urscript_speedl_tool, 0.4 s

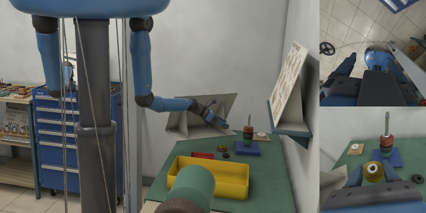R 379 616 1797, 87 49 1, 1 1 -100, 57. L -555 562 1998, 0 100 0, 99 0 13, 94. Base. Camera 1568, 0 28 96, 100 -2 0

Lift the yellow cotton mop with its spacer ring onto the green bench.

speedl(in_tool([-0.189, -0.047, -0.010, 0.07, 0.00, -0.05]), a=5) # right
rq_move(122) # right
speedl(in_tool([0.000, 0.000, 0.000, 0.00, 0.00, 0.00]), a=5) # left
rq_move(0) # left
set_base([0.000, 0.000, 0.000])
